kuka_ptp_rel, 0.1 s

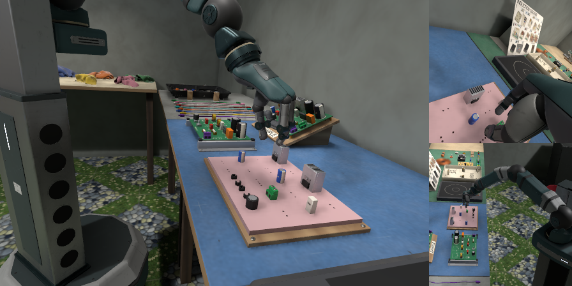R joints 97 66 63 12 15, -2 -744 912, 15 -6 -99, -31 -95 1, 11, tips 15 28 124, 15 65 126, 7 43 74. Torso joints 725. Base. Camera -445 -873 1044, 82 47 -33, 52 -85 8

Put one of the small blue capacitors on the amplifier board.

PTP_REL {A1 -0.45, A2 2.09, A3 -3.43, A4 1.34, A5 0.35}
GRIP(11.7)
